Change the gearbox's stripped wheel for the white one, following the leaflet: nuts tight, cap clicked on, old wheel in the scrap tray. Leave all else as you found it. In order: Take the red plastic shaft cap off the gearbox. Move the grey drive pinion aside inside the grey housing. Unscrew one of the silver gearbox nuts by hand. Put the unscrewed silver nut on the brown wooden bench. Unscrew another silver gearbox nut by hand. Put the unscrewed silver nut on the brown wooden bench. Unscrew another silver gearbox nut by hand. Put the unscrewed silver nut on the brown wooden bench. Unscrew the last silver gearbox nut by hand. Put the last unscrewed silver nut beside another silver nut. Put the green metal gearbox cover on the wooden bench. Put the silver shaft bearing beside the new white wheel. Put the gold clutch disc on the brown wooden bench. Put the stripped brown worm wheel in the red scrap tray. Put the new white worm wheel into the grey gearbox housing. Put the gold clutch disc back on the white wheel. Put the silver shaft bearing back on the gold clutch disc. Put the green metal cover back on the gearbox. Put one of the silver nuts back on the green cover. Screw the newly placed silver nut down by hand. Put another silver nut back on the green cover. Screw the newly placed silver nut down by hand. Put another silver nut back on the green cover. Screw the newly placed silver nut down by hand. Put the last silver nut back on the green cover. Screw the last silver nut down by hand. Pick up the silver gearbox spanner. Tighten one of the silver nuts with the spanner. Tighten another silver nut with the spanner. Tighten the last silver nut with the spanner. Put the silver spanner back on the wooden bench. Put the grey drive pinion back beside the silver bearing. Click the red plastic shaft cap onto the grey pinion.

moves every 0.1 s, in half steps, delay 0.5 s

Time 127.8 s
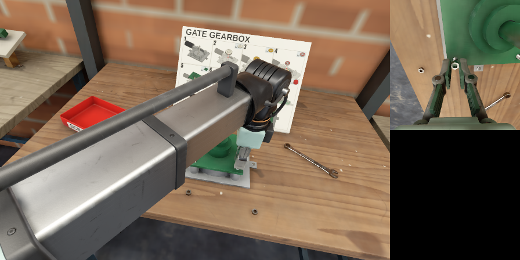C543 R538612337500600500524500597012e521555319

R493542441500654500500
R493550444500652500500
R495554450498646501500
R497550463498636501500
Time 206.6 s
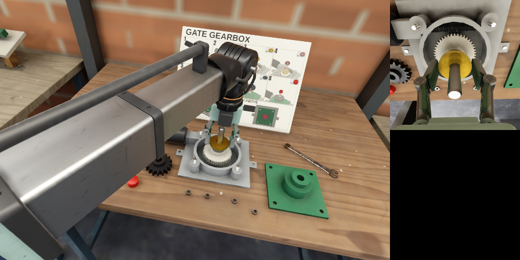C543 R526615354500600500599500485054e511558334

hold
hold
hold
R499494498
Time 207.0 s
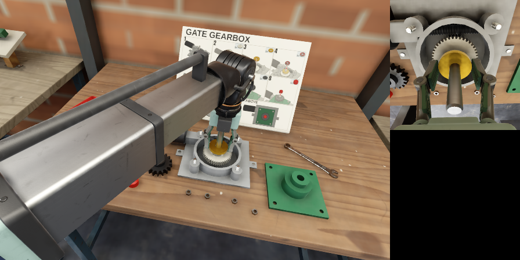C543 R526617354500600500599500485054e511559334

R500460500
R500422500
R500390500
R497382499500500500490
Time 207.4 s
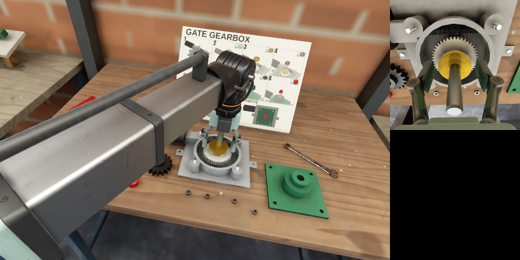C543 R526617354500600500599500485068e511559334

R487396502
R471422503
R437458507
R406490509
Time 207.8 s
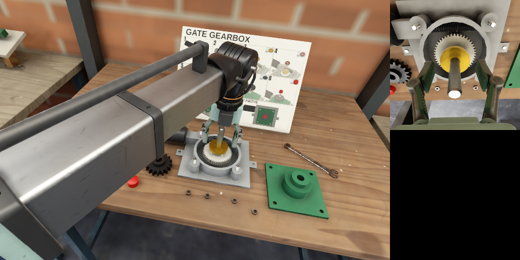C543 R526608354500600500599500485068e511551334

R380520513
R368540514
R364556514
R363564513
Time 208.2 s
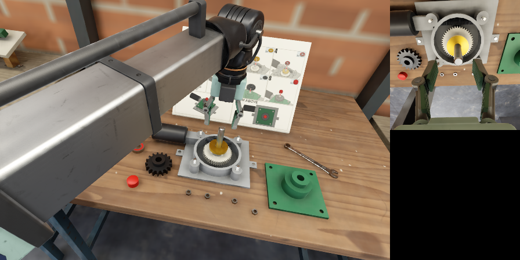C543 R522593354500600500599500485058e507539334

R365570513
R368574514
R371580514
R380580513
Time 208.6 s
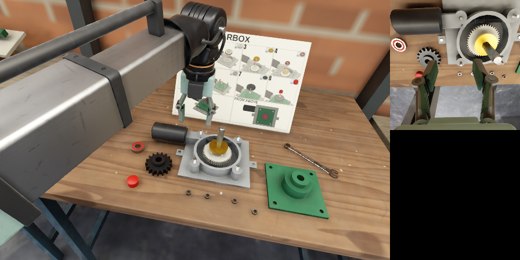C543 R499600357500600500599500485058e490543335

R399572509
R426558505
R456538504
hold
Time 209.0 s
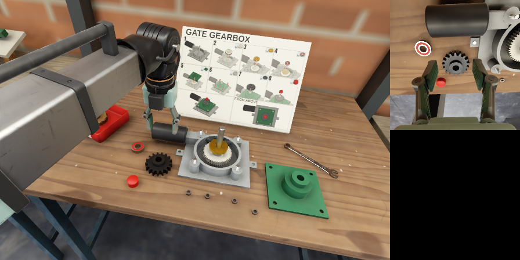C543 R478612359500600500599500485058e471553336

hold
hold
R498500501
hold
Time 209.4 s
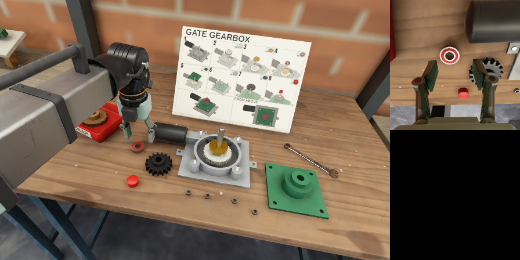C543 R467620360500600500599500485058e459562336

hold
R500516500
R500532500
R500542500
R500540500
R500530500
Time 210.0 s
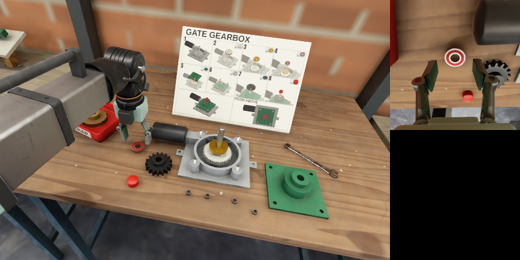C543 R466621360500600500599500485058e458563337

R500520500500500500460
R500512500500500500460
R500506500500500500460
R500502500500500500460
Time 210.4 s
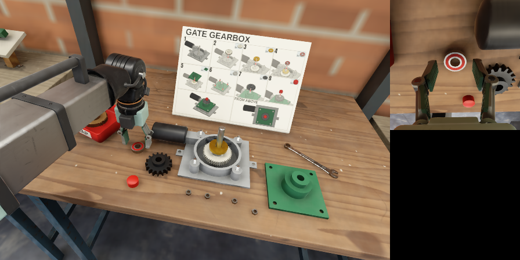C543 R466626360500600500599500485058e458567337

R500500500500500500490
R500490500500500500490
R502476499500500500490
R504452499
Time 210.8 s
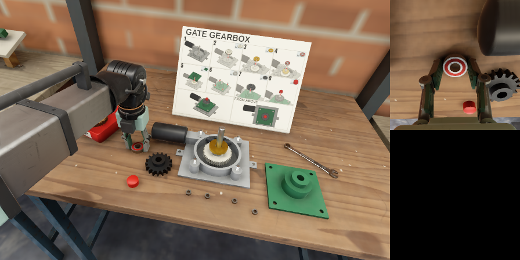C543 R466629360500600500599500485038e458569337

R512432496
R534406496
R560390492
R589386492
R611396488
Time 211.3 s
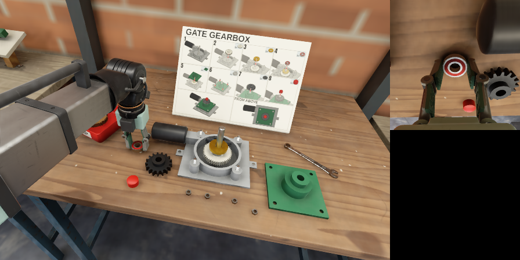C543 R467625360500600500599500485038e459567337

R629410486
R641424485
R648438485
R652450484
